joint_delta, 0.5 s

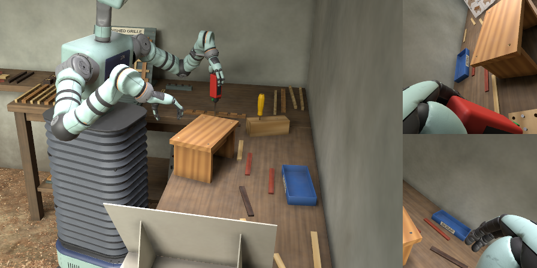R joints 40 61 11 95 121 -106 37, 515 -350 333, 1 37 -93, 91 39 16, 53, tips 13 7 105, 18 72 106, 4 72 105. L joints 29 54 9 126 110 -118 38, 437 290 249, 7 8 -99, -77 64 0, 36, tips 21 -14 104, 16 -64 106, 2 -61 105. Torso joints 240. Base. Camera 1138 -1584 893, -35 84 -41, 92 39 2

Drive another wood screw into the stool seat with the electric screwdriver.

R499499501500500500499501t500500500m500501500 L667581402498586492638485t499487498i500510498m500504499 B500500500
